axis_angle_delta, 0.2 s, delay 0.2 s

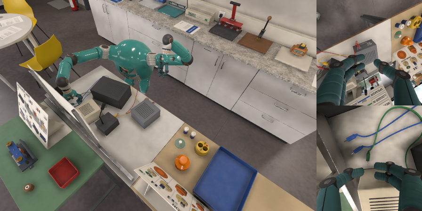R 652 -247 936, 0 0 -100, -80 60 0, 20, tips 0 -19 129, 12 18 130, -12 18 130. L 399 379 1157, 48 0 -88, 69 62 37, 19, tips 0 19 145, 12 -18 146, -12 -17 146. Base. Camera 1229 518 1931, -58 -11 -81, -23 97 3

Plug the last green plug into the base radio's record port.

right position: 0.0 -0.1 -0.7; rotation: -0.18 -0.76 0.62 0.3; thumb: 0.0 -0.1 0.1; index: 0.0 0.0 0.0; middle: 0.0 0.0 0.0
left position: 0.0 0.0 0.0; thumb: 0.0 0.0 0.0; index: 0.0 0.0 0.0; middle: 0.0 0.0 0.0
base: 0.0 0.0 0.0
